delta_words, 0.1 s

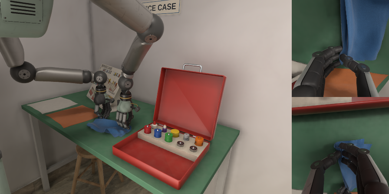R -95 451 878, 0 100 -1, -60 -1 -80, 1, tips 0 -8 143, 23 6 145, 0 11 147, -23 7 145. L -247 451 987, 0 100 1, -61 0 -79, 0, tips 0 7 143, 23 -4 145, 0 -10 147, -23 -5 145. Base. Camera 481, 1 31 95, 100 -2 0

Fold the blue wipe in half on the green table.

R right 4 down 5 away 5 tipaway 0 close 1t500505498i500500500m500494498r500500500 L right 4 down 5 away 6 tipaway 0t500496498i500500500m500506498r500500500 B500500500
